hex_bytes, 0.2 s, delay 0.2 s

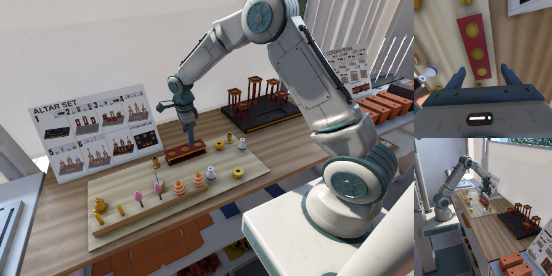R -104 485 671, 1 100 0, -34 0 94, 82. Base. Camera 587, -4 60 80, 100 6 0

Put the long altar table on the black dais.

81D7F48558007FF7EA40B800800800
